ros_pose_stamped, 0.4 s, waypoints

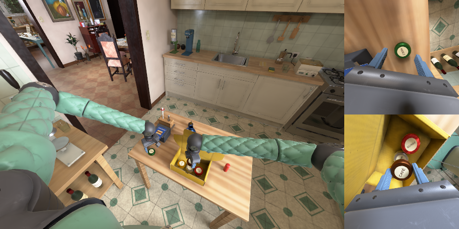R 553 38 866, 0 0 -100, -86 -51 0, 55. L 585 330 828, -1 0 -100, -77 64 0, 73. Base. Camera 144 31 1623, 70 23 -67, 31 -95 0
right_pose: {position: {x: 0.5534, y: 0.0378, z: 0.8655}, orientation: {x: 0.868, y: -0.497, z: -0.001, w: 0.002}}
right_gripper: {position: 0.0555}
left_pose: {position: {x: 0.5847, y: 0.3302, z: 0.8279}, orientation: {x: 0.427, y: -0.904, z: 0.001, w: 0.004}}
left_gripper: {position: 0.0735}
base: {forward: 0.0000, left: 0.0000, turn_left: 0.000}

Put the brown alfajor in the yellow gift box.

right_pose: {position: {x: 0.5545, y: 0.0388, z: 0.8623}, orientation: {x: 0.867, y: -0.498, z: 0.000, w: -0.001}}
right_gripper: {position: 0.0531}
left_pose: {position: {x: 0.5849, y: 0.3409, z: 0.8094}, orientation: {x: 0.427, y: -0.904, z: 0.001, w: 0.002}}
base: {forward: 0.0000, left: 0.0001, turn_left: 0.001}
